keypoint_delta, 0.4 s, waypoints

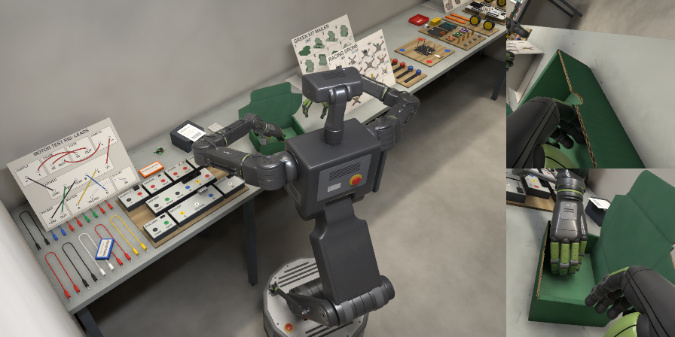R 242 1246 1635, -16 97 -21, -99 -15 3, 56, tips 15 11 124, 21 83 126, 4 83 126, -13 83 121, -27 86 109. L 48 1345 1551, -7 97 24, -94 2 -35, 58, tips 13 -11 124, 20 -82 125, 4 -84 125, -13 -86 122, -26 -84 110. Base. Camera 2212, -2 69 72, 100 3 0

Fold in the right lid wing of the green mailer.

R526507513467492458466482501t500498500i500502500m500502500r500502500l500501500 L499512500493499494501502498t502501500i501498501m500500500r500500500l499497499
